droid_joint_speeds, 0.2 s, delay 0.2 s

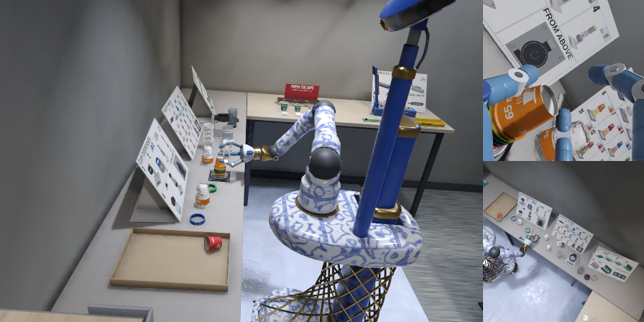R joints 101 72 36 100 72 60 -102, 438 -380 125, 98 19 0, 16 -84 52, 55, tips 0 -36 146, 30 18 146, -31 18 146. Torso joints 545. Base. Camera 358 1111 877, -1 -89 -46, -100 -3 7

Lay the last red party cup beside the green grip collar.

[-0.21, -0.27, -0.04, -0.02, -0.55, 0.17, -0.04, 0.59, 0.000, 0.000, 0.000, 0.000, 0.000, 0.000, 0.000, 0.000, 0.000, 0.000, 0.000, 0.000, 0.00]
